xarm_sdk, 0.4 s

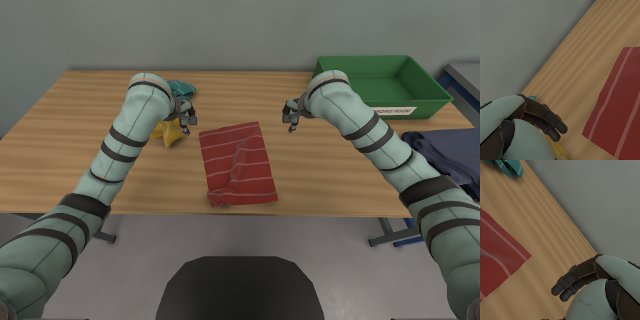R 546 -151 126, 0 0 -100, 99 15 0, 31, tips 13 19 104, 18 61 105, 4 64 105. L 538 154 126, -1 1 -100, -99 11 1, 34, tips 13 -17 104, 18 -64 105, 4 -64 105. Base. Head 0 48. Camera 147 0 534, 55 0 -84, 0 -100 0
right.set_servo_cartesian([545.8, -150.8, 126.3, -179.9, 0.1, 98.6])
right.set_gripper_position(332)
right.move_thumb(12.9, 18.6, 104.2)
right.move_index(17.7, 61.0, 105.2)
right.move_middle(3.6, 64.3, 105.0)
left.set_servo_cartesian([537.9, 154.2, 125.7, 179.6, 0.3, -96.4])
left.set_gripper_position(362)
left.move_thumb(13.0, -17.1, 103.9)
left.move_index(17.6, -64.0, 104.7)
left.move_middle(3.8, -64.0, 104.9)
base.move(0.0, 0.0, 0.0)
head.move(0.0, 48.1)

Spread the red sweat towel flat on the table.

right.set_servo_cartesian([586.8, -115.7, 118.6, -180.3, -0.3, 100.2])
right.set_gripper_position(380)
right.move_thumb(12.9, 15.3, 104.4)
right.move_index(17.7, 63.1, 105.5)
right.move_middle(3.6, 63.5, 105.0)
left.set_servo_cartesian([561.4, 145.7, 118.1, 180.0, -0.1, -91.9])
left.set_gripper_position(378)
left.move_thumb(13.0, -15.4, 104.8)
left.move_index(17.6, -64.0, 105.7)
left.move_middle(3.8, -63.6, 104.9)
base.move(0.0, -0.1, 0.0)
head.move(-0.1, 48.1)
